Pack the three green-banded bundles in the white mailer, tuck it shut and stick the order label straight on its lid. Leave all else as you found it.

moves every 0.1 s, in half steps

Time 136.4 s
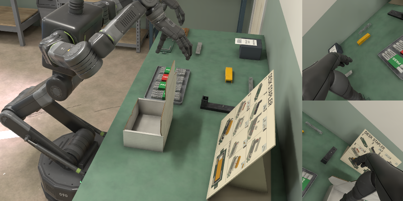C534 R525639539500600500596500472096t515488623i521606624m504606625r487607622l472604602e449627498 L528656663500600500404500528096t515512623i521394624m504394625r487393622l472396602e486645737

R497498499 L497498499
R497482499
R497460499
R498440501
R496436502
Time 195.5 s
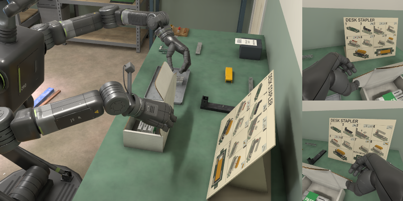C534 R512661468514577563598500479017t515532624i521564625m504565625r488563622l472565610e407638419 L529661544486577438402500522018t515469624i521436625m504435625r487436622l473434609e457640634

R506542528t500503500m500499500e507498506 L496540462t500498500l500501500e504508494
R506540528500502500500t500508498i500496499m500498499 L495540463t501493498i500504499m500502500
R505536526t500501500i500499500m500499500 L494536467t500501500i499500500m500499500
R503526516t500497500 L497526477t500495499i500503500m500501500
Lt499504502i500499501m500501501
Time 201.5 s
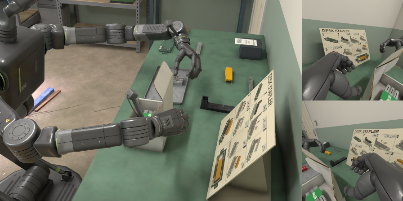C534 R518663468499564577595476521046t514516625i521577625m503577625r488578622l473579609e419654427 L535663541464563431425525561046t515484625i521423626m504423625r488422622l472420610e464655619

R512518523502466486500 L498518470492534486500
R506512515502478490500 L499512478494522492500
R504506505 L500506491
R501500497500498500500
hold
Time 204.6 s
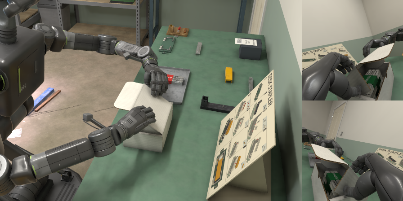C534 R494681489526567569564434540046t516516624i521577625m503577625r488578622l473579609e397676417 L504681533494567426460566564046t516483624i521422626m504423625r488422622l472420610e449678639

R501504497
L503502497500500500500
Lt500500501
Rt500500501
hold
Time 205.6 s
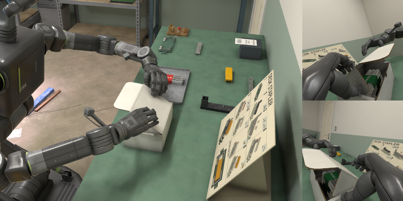C534 R495679484519568570578446531081t515497624i521594625m504593625r488593622l473594607e396669414 L504681533494567426460566563047t515484625i521422626m504423625r488422622l472420610e449678639

R526478475510518537500
R533474481507518536500t500501500r500501500 Li499501500
R535476485507516536500
R534480487509516535500 Lt500499499
R532484493510518537500
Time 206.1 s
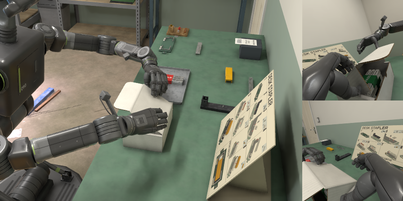C534 R502672480508567574595473514085t515496624i521597625m504596625r488597621l473596606e402657415 L504681533494567426460566563046t515484625i520422626m504423625r488422622l472420610e449678639

R530490500508518538500
R532494508508518538500e538456522
R531502515509516535500e537460525 Lt501498500i501501499
R531506521509516535500
R529510527509518535500
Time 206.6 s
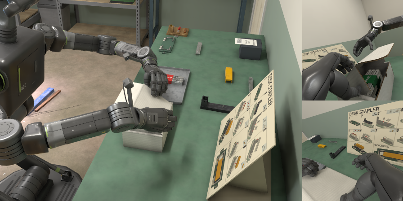C534 R509671483498562578600504499085t515496624i521597625m504596625r488597621l473597606e411648421 L504681533494567426460566563046t515484624i521422625m504423625r488422622l472420610e449678639

R528514529509518535500 Lt501498501i500502500
R528514529509516535500
R528514529508516538500
R526516530508516538500 Lt500499500
R523520533509518535500
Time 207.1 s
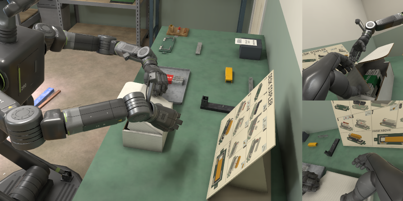C534 R515674492491554584592537486085t515496624i521597625m504596625r488597621l473597606e421644430 L504681533494567426460566563045t515483625i521422625m504423625r488422622l472420610e449678639

R516528532507514530500 Li500503501
R503538527505510522500e519496524
R491546519503506512500
R485546515
R487538510 L503496507504496505500m500505500r500505500l500503500
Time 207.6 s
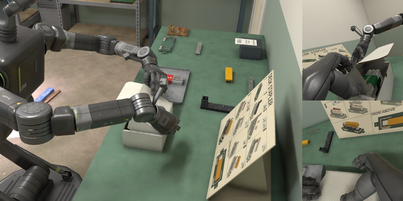C534 R515683499490549587583552480085t515496624i521597625m504596625r488597621l473597606e425645434 L504681533494567426460566563046t515483625i521422626m504423625r488422622l472420610e449678639

L507482530513488514500i500502499
L502462540519482522500t500499500m500505500r500505500l500503500
R498504501t498502501 L489444529521480523500m500505500r500505500l500503500
L477438512521480523500m500505500r500505500l500504500
Rl499502499 L468438501521480523500m500505500r500505500
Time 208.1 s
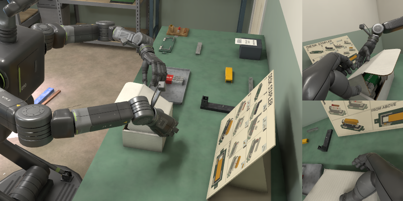C534 R514685499490549587583552480086t517496624i521597625m504596625r488597621l473597606e424646434 L503673540492575435444551565040t515483625i521425625m504430625r488429622l472425610e448661647

Rt497502500 L464448492522480525500m500505500r500505500l500504500
Rt496502500l498502499 L458458479522478525500m500505500r500505500l500504500e503428501
L454472466522478525500t500501500m500505500r500505500l500504500
Rt495502500 L449480455520480526500m500505500r500505500l500505500
L450484450519480524500m500505500r500505500l500505500
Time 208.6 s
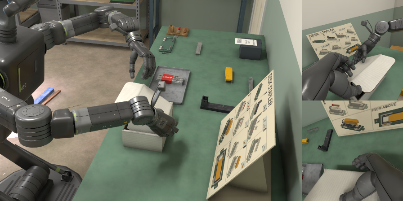C534 R514685499489549587583552481085t517496625i521597625m504596625r488597621l472597606e424646434 L492663536486584448424525560037t515483625i521425625m504438625r488437622l472431610e451644645

Rt495502500 L447486449521478523500m500505500r500505500l500506500
Rt495502500 L448486451521478523500m500505500r500505500l500506500
Rt494503500 L447488449522480525500m500505500r500505500l500506500
Rl499503499 L449488448522480525500m500505500r500505500l500506500e520442437
L449488448522480525500t500496500m500501500r500501500l500503500
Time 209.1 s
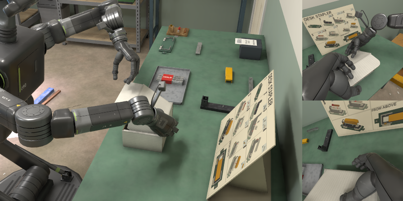C534 R514685500490549587583552481085t516496625i521597625m504596625r488597621l472597606e425646434 L478659525476589460412498547033t515483625i521425625m504445625r488444622l472440610e458630629

L451490447521480523500t501484497i500506499m500502498r500495500l500498500
L454496446521480523500t500494500i500501500m500502500r500503500l500503500
L464508444521480523500t500493500i500504500m500503500l500506500
L476524441519480524500t500497501i500503501
Rl500499500 L488528453515484520500t500495500
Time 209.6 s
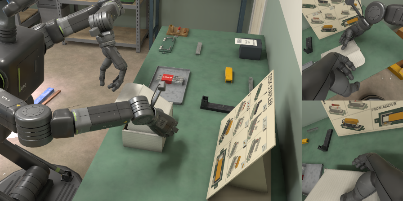C534 R514685500490549587583552480085t515497625i521597625m504596625r488597621l471600605e425646434 L465659511463589472408469526019t515473624i521429625m504450625r488448622l472446610e462620608

Rt495502499 L497518473t500494500i500504500
Rl500499501 L501504493503498503500t500495500i500505500
L502500499t500495500i500505500
Rt495503500l501499501 Lt500495500i500505500
Rl501498501 Lt500495500i500505500
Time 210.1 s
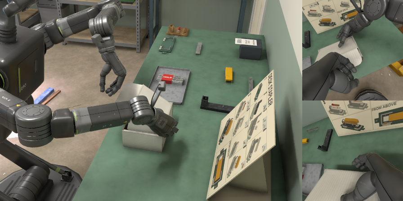C534 R514685500490549587583552480085t515496624i521597625m504596625r488597621l472599605e425645434 L465662508459588475409464521007t515465624i521436625m504450625r488449622l472447610e462620603

Lt500495500i500505500
Lt500495500i500505500
Rt495503501 L503510497t500495500i500506500
R496504495 L505524496i500506500
R494504496 L507538495i500506500e504512509
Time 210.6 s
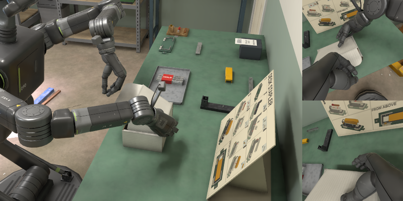C534 R514685500490549587583552481085t515497624i521597625m504596625r488597621l473598606e424646434 L465663508459588475409464521000t516459624i521443626m504450625r488449622l472447610e463621603

L507542497498500496500i500505499
L505542498498500490500t501487495i499507497m500503499
Rl499500500 L502542499496500482500t502475489i499512494m500506497
Rt496501499 L500542496495500474500t501482493i499508497m500504498
L501540497493500470500t501493498i500504499m500501500
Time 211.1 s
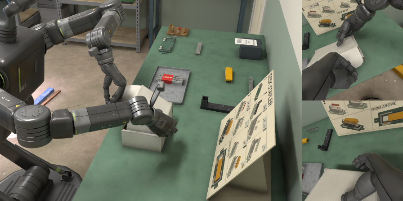C534 R513685500490549587583552481083t514498625i521597625m504596625r488597621l472597606e424645433 L466674507470591472406476522000t515454623i521446625m504451624r488450622l472447610e463624604

L503538497493500468500t500500499i500501499m500499500
Rt498500500 L505538498491500465500t500499499
L507536497491500460500e503508501
L509536496491500460500i500502500e504512494
Rt499499500 L513534494491500460500e508520492
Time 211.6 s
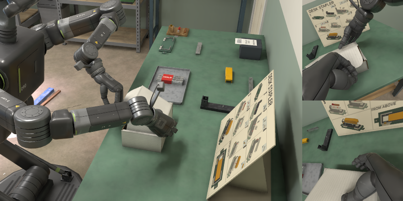C534 R513685499490549586583552481083t513498624i521597625m504596625r488597621l473597606e424646433 L468683507500594465403509523000t515457624i521446625m504452624r488450621l472447610e464626603

L517536495491500460500e510530487
Rt501499500 L521530493491500460500e510530489
Rt501499500l498501500 L522520495491500460500e509526490
Rt501499500 L521506497490500458500e507524490
L522498499491500460500m500499501e505520491
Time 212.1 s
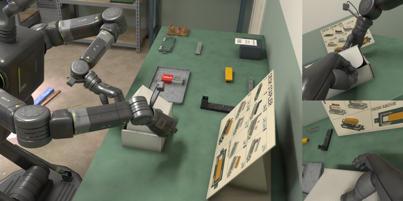C534 R513685499490549587583552481084t515497625i521597625m504596625r488597621l472598606e424646433 L473688506532585458412543521000t515457624i522446626m504452624r488450621l472447610e466633598

L526488499489500461500i499502499e502514495
L530482500490500463500
L532482499492500462500
Rl501500500 L533488494492498462500e503514488
R500506500499500498500t496499499l501500500 L530492493492498466500e503512488
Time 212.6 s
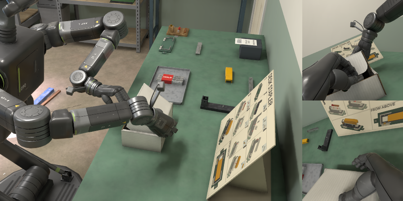C534 R513684499490549587583552480085t520497625i521597625m504596625r488597621l471598606e424645433 L480684506557566451431571516000t515457624i521446625m504452624r488453620l472447610e467636595

R496508502497500493500t493500499 L520496496i500502499
R495510504495500489500t490500499 L512498497
R493512503495500489500t489501499 L505500498
R495514502497500488500t488501500 L503502497
R497508497496500486500t489502500 L501504497502500499500
